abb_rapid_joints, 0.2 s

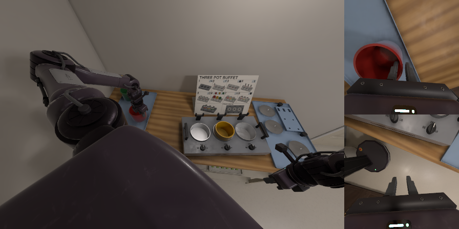R joints 99 45 -113 110 -72 0 87, 437 -189 217, 0 0 -100, 92 -39 0, 26. L joints 84 96 -125 95 -49 -2 -85, 274 545 82, 0 0 -100, 13 -99 0, 20. Torso joints 922. Base. Head 47 55. Camera 105 54 762, 39 41 -82, 73 -69 0
T_ROB_R: MoveAbsJ [99.0,44.9,-113.2,109.9,-72.1,0.1,86.9], vmax, fine, tool0;
T_ROB_R: g_MoveTo 26.1;
T_ROB_L: MoveAbsJ [84.2,96.2,-124.6,94.8,-49.5,-2.4,-84.9], vmax, fine, tool0;
T_ROB_L: g_MoveTo 19.6;
Set_torso [921.9];
Set_base [0.0,0.0,0.0];
Set_head [46.5,55.1];

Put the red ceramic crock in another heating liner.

T_ROB_R: MoveAbsJ [99.0,44.8,-113.2,109.8,-72.1,0.1,86.9], vmax, fine, tool0;
T_ROB_L: MoveAbsJ [84.3,96.3,-124.5,94.9,-49.8,-2.4,-84.9], vmax, fine, tool0;
T_ROB_L: g_MoveTo 0.0;
Set_base [0.1,-0.1,0.0];
